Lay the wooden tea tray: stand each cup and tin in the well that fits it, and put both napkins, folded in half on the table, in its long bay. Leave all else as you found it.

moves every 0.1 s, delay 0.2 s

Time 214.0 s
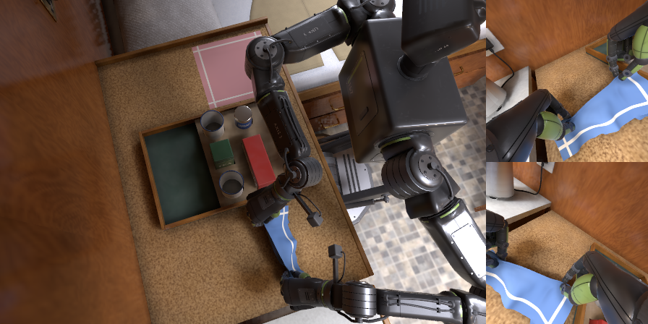C571 R513727286507598484407500463000t515540623i516554625m507545563r490543556l478542551e516677379 L532735252493595530597500524000t516462625i517448626m506455563r490457556l478459551e635687239

R491523498t501516494i502485493e505527498 L495510499t500488496i501511496
R496513500t501513495i502487495 L498505500
Rt500507498i501492498
Rt500505498i501494498 Lt501486495i502512495
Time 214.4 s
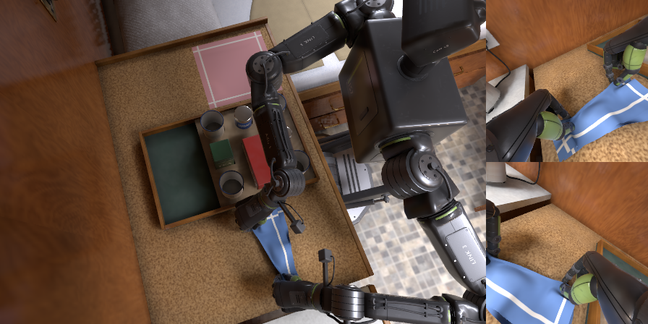C571 R509738284506598484407500463000t515540623i516555625m507545563r490543556l478542551e517688379 L529740251493595530597500524000t515462625i517448626m506455563r490457556l478459551e631686237

L500500501t501487496i502511496
Rt500507498i501494498 Lt501485495i502513495
Lt501483494i502515494
Lt501481493i502517493
Lt501479492i502519492
Lt501478491i503521491
hold
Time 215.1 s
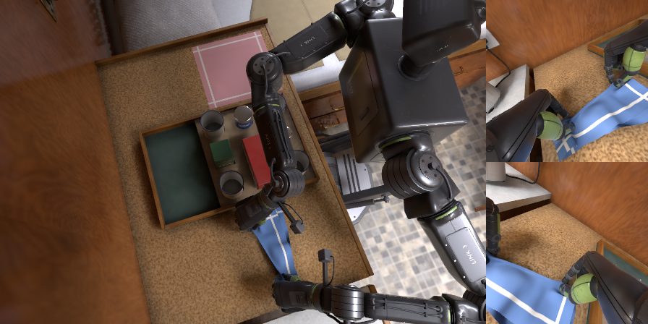C571 R509738284506598483407499464000t515540624i516555625m507545563r490543556l478542551e517688379 L529740251492595530597500524000t515462625i517448626m506455563r490457556l478459551e631686237

Lt501477491
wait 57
R500499501500499500500t500506498 Lt501477491i502519491
R500499501501499500500t500500499i500500499m500500502r500499502l501500501 L500498501500500499500t501487495i501509496m500500502r500501502l500501501
R500498501t500490500i499509500m500499504r500498507l501499503 Lt499503498i498492499m500500506r500502506l501502506
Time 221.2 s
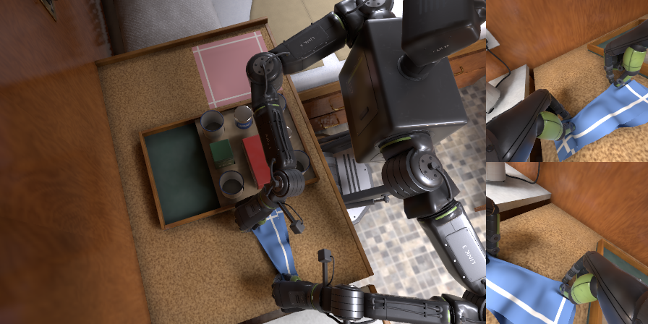C571 R509738284506598483407499463000t515540624i516555625m507545563r490543556l478542551e517688379 L529740251492595530597500524000t516462625i518449626m506455563r490457556l478459551e631686237

Rt500484501i499515501m500499509r500498508l501498507 L500498502t499514499i497482500m500503509r500501506l501502507
R501497501i499514501m500499506r500499507l501498507 L501496502t499517500i497481500m500501508r500501504
R501494501l500499504 L501494501m500501504r500500502l500500504
R501490501m499500502r500500502l500500502 L500491501t500505500i500496500m500499502r500500502l500500502
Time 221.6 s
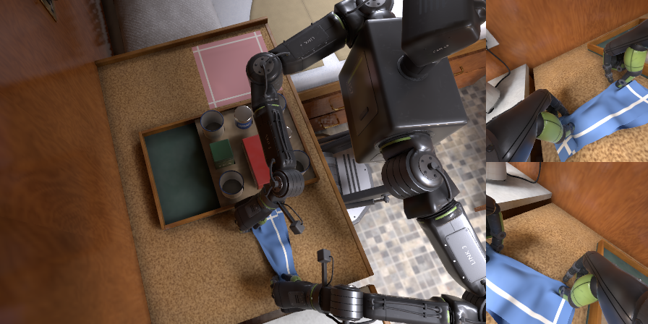C571 R508737284506599484407500463010t515529624i515565625m507543569r490540563l479540556e517688379 L529739251493595530597499524006t515469624i516437625m506457571r490459562l479461557e631686237

R500488501l500500501 L500488502r500500502
R500488501t500499500m500500502 L501487502i500501500r500500502
R500488501m500500502 L501488501
R501492501 L500492501r500501501
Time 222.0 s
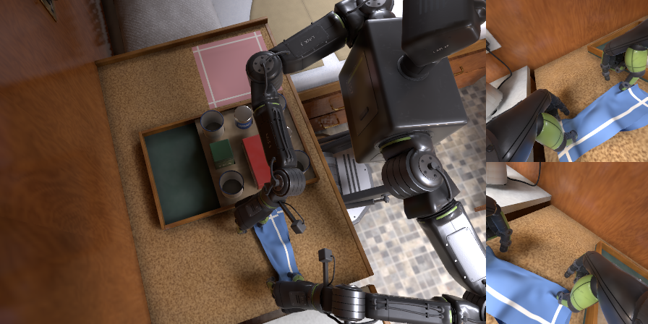C571 R509734284506599484407500463018t515524625i515570625m506543572r490540566l479539559e517686379 L529735252493595530597499524019t515477624i516429626m506457574r490459564l479461560e632686237

Lr500501501
hold
hold
R500499501
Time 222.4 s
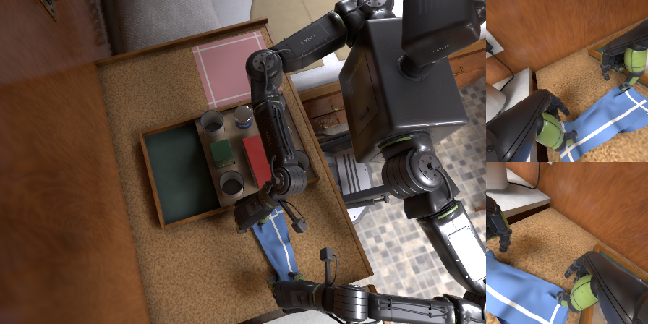C571 R509731284506599484407500463018t515524625i515570625m506543574r490540566l479539559e517685378 L529733252493595530597499524019t515477624i515429626m506457574r490460566l479461560e632685237

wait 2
R502506501t500506500i500495500 L500504498497500500500t500495500i500505500
R503512501 L499510495494500499500e497502499
R503513501i500495500 L499512496494500499500i500506500
R502511501499500499500t500505500i500495500 L499511498495501500500t500496500i500506500
R501508501i500495500 L500507500497500500500i500506500
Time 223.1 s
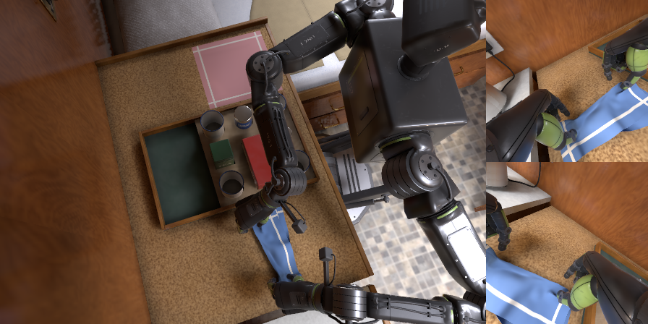C571 R509735284506599484407500463011t515528625i515566626m506543574r490540566l479539559e517687378 L529736250494597525597500524013t515473624i515433626m506457574r490460566l479461560e631686236

Rt499504500i500494500 L500503501t500496500i501506500
R500500501t499505500i500494500 Lt500496500i501506500
Rt500505500i501494500 Lt500496500i501506500
Rt500506500i501494500 Lt500496500i501506500
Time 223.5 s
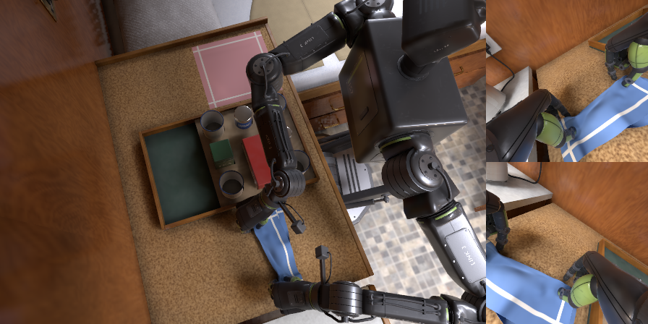C571 R510738284507598484407500463004t515533625i516560626m506543574r490540566l479539559e518689379 L528739249494597522597500524006t515469624i516441626m506457574r490460566l479461560e630685236

R500500501t500507500i501494500 Lt500496500i501506499
Rt500507499i501494499 Lt500496500i501506499
Rt500509499i501493498 Lt500496500i500505499
Rt500509499 Lt500495500i500504499
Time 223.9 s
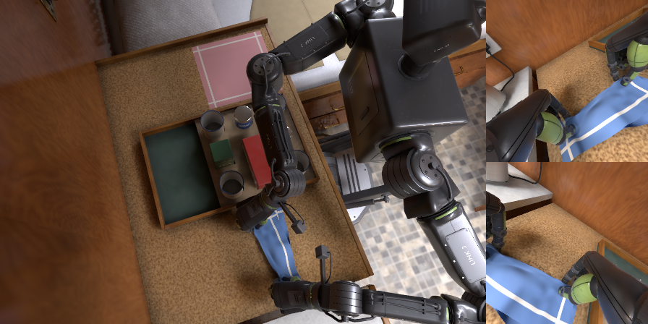C571 R510737284507598484407501463000t515536626i517553626m506543574r490540566l479539559e518689379 L529739249494597522597501524000t515464624i517448626m506457574r490460566l479461560e630685236

Rt501509497 Lt500494500
Rt501516494i502487495m500500498r500500497l500500498 Lt500493500
Rt502523491i503480492m500500497 Lt501493498i501506498
Rt502524491i503480492m500500497r500500497l501500497 Lt501486495i502514495m500500498r500499498l500500498
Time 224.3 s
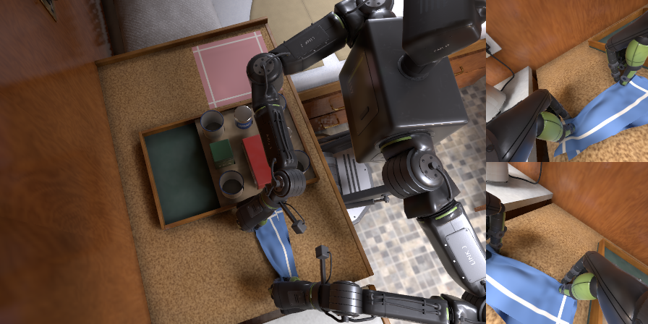C571 R510737284507598484407501463000t515538626i517552626m506543574r490540566l479539559e518689379 L529739249494597522597501524000t515463626i517448626m506457574r490460566l479461560e630685236

Rm500500497r500500497 Lt502479491i504521491m500500497r500500497l501500497
Rt502527491i502480491m500500497r500500497l501501498 Lt502477491i504522490m500500497r500500497
Ri502480491m500500497r500500497l500500498 Lm500500497r500500497l501499497
Rm500500497r500500497l500500498 Lm500500497r500500497
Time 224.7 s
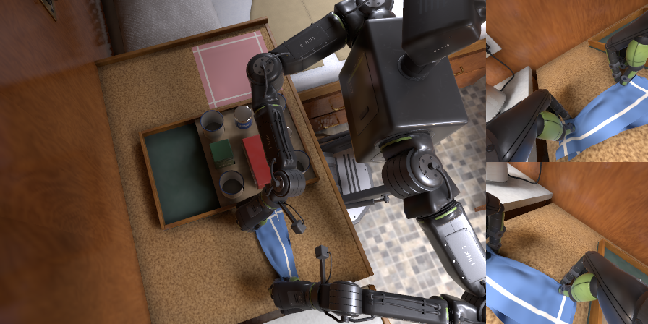C571 R509737284507598484407500463000t515537626i518550625m506543570r490540562l479539556e518689379 L528739249494597522597500524000t515463625i517449625m506456572r490460564l479461557e630685236

Rt502527490m500500497l500500498 Lm500500497r500500497l500500498
Rm500500497r500501497l500501498 Lm500500497r500500497l500500498
Rm500500497l500501498 Lm500500497l500500498
Rm500501498 Lm500500497r500499497l500499498
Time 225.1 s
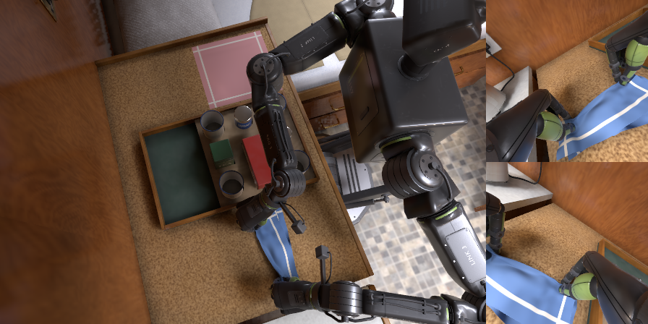C571 R510737284507598484407500463000t515538626i517551625m506543566r490540559l479540553e518689379 L529739249494597522597501524000t515463625i517449625m506456568r490460560l479460555e630685236

Rm500501498r499501499l500501499 Lm500500497l500499498
Rm500501499 Lm500499498
Rr499501499l500501499 Lm500499498r499499499l500499499
Rr500501499
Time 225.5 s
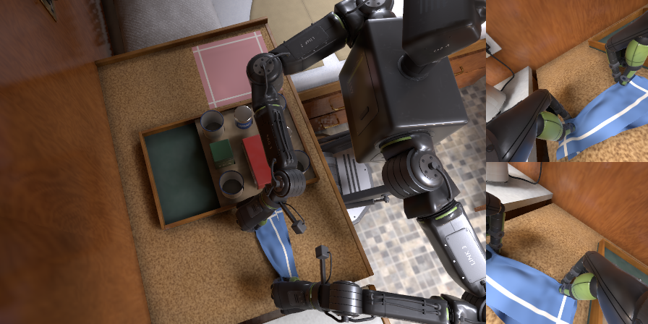C571 R510737284507598484407500463000t515538626i517551625m506545563r490542557l478541551e518689379 L529739249494597522597501524000t515463625i517449625m506456564r490459557l479459552e630685236

Lr500499499
Lr500498499
Rr500501500
hold
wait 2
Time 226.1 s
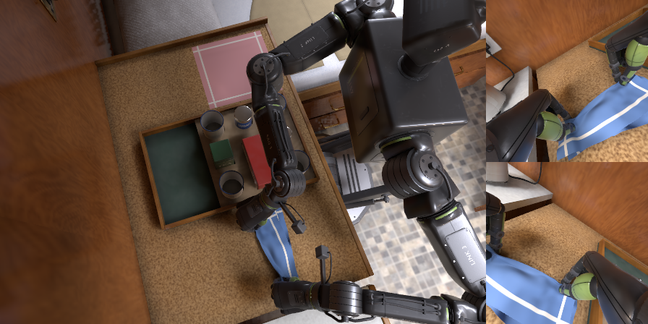C571 R510737284507598484407500463000t515538626i517551626m506545563r490543556l478542551e518689379 L528739249494597522597500524000t515463625i517449626m506455563r490457556l478458551e630685236

hold
hold
hold
hold
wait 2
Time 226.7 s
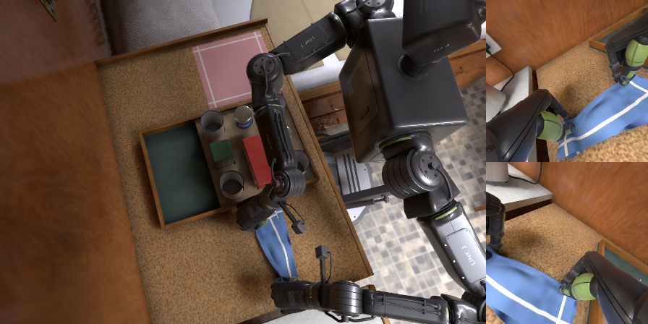C571 R510737284507598484407500463000t515538626i517551626m506545563r490543556l478542551e518689379 L528739249494597522597500524000t515463625i517449626m506455563r490457556l478458551e630685236

hold
hold
hold
hold
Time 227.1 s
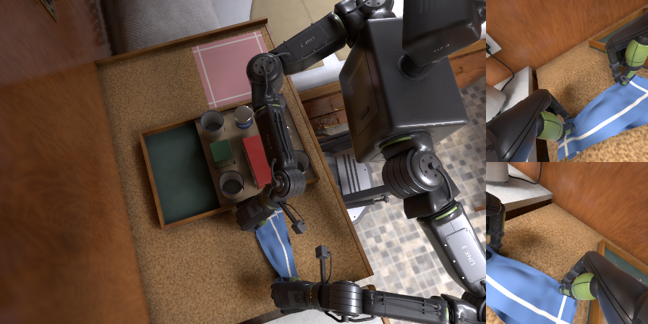C571 R510737284507598484407500463000t515538626i517551626m506545563r490543556l478542551e518689379 L528739249494597522597501524000t515463625i517449626m506455563r490457556l478458551e630685236

hold
hold
hold
hold
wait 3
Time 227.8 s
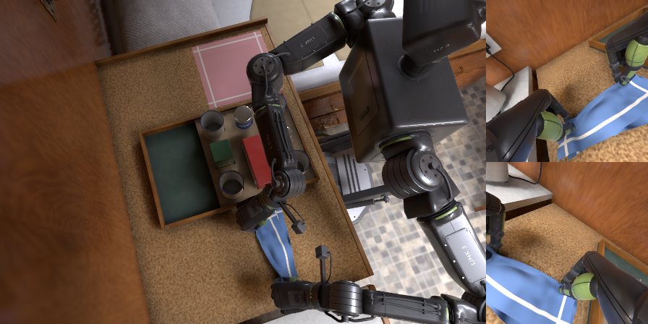C571 R510737284507598484407500463000t515538626i517551626m506545563r490543556l478542551e518689379 L528739249494597522597501524000t515463625i517449626m506455563r490457556l478458551e630685236

hold
hold
hold
hold
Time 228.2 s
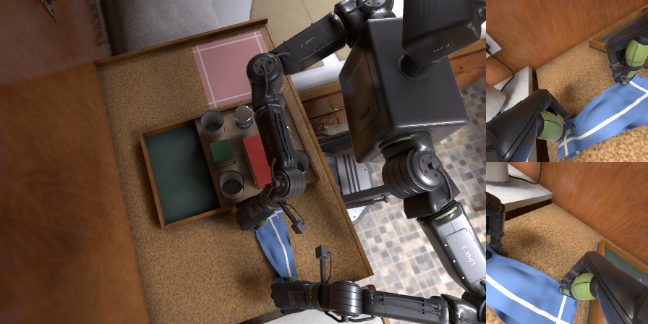C571 R510737284507598484407500463000t515538626i517551626m506545563r490543556l478542551e518689379 L528739249494597522597500524000t515463625i517449626m506455563r490457556l478458551e630685236

hold
hold
hold
hold
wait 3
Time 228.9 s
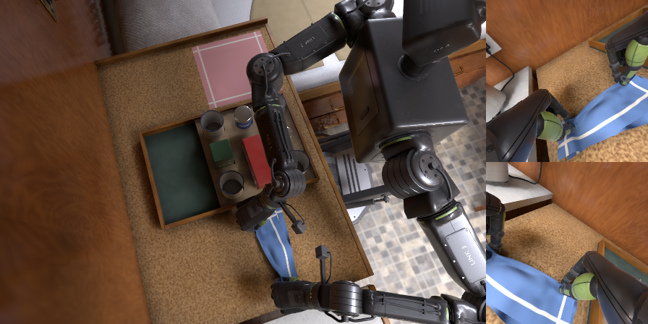C571 R510737284507598484407500463000t515538626i517551626m506545563r490543556l478542551e518689379 L528739249494597522597501524000t515463625i517449626m506455563r490457556l478458551e630685236

hold
hold
hold
hold
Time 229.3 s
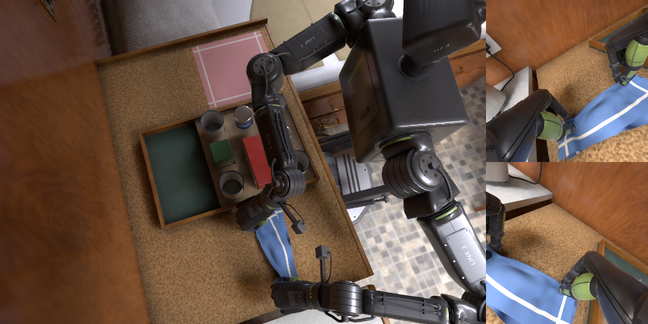C571 R510737284507598484407501463000t515538626i517551626m506545563r490543556l478542551e518689379 L528739249494597522597500524000t515463625i517449626m506455563r490457556l478458551e630685236

hold
hold
hold
hold
